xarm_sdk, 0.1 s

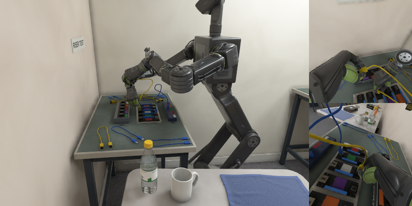R 459 -94 45, -34 0 -94, 10 99 -3, 0, tips 18 53 117, 14 71 126, 7 45 63, -10 43 56, -22 41 51. L 507 1 242, 9 -55 -83, -100 -8 -5, 12, tips 15 -32 124, 24 -59 125, 6 -59 125, -11 -43 56, -22 -42 51. Base. Camera 500 1186 553, -10 -93 -35, -99 11 -1
right.set_servo_cartesian([458.7, -94.1, 44.9, -178.1, -19.8, 173.8])
right.set_gripper_position(0)
right.move_thumb(17.7, 53.1, 116.9)
right.move_index(14.4, 71.1, 126.1)
right.move_middle(6.6, 45.0, 63.1)
right.move_ring(-10.2, 42.7, 55.8)
right.move_little(-22.1, 41.4, 50.7)
left.set_servo_cartesian([507.4, 1.5, 241.9, -176.5, -33.6, -87.4])
left.set_gripper_position(110)
left.move_thumb(14.8, -31.9, 124.3)
left.move_index(24.0, -59.2, 125.5)
left.move_middle(6.1, -59.5, 125.1)
left.move_ring(-10.5, -42.7, 55.8)
left.move_little(-22.0, -41.6, 51.3)
base.move(0.0, 0.0, 0.0)

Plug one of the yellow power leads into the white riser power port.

right.set_servo_cartesian([459.3, -94.1, 46.5, -177.6, -19.4, 174.1])
right.set_gripper_position(1)
right.move_thumb(16.8, 47.1, 119.9)
right.move_index(18.4, 44.1, 119.1)
right.move_middle(6.6, 45.0, 69.1)
right.move_ring(-10.2, 40.7, 61.8)
right.move_little(-21.1, 40.4, 53.7)
left.set_servo_cartesian([507.8, 1.1, 242.4, -176.4, -33.6, -87.4])
left.set_gripper_position(0)
left.move_thumb(15.9, -43.3, 121.1)
left.move_index(22.9, -52.8, 123.5)
left.move_middle(5.5, -53.1, 121.7)
left.move_ring(-10.8, -43.0, 55.4)
left.move_little(-21.2, -40.7, 52.1)
base.move(-0.1, -0.1, 0.0)
